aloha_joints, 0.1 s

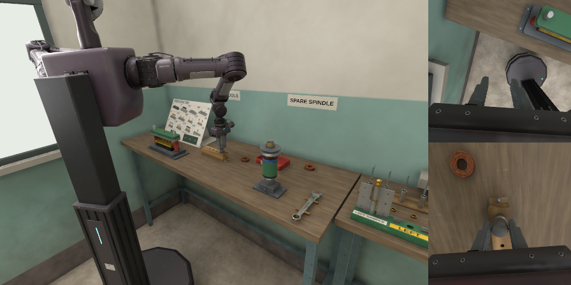R joints 91 71 -121 102 -60 -6 59, 402 -382 83, 0 0 -100, -87 50 0, 31. L joints 132 54 -127 114 -79 20 -52, 441 271 316, 0 0 -100, -27 -96 0, 38. Torso joints 871. Base. Camera -684 -657 561, 89 26 -37, 25 -97 -8
[2.301, 0.950, -2.216, 1.982, -1.385, 0.357, -0.909, 0.35, 1.581, 1.237, -2.115, 1.772, -1.043, -0.098, 1.025, 0.28, 0.871, 0.000, 0.000, 0.000]

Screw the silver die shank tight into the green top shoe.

[2.301, 0.950, -2.216, 1.982, -1.385, 0.357, -0.909, 0.35, 1.581, 1.237, -2.114, 1.772, -1.045, -0.097, 1.025, 0.00, 0.871, 0.000, 0.000, 0.000]
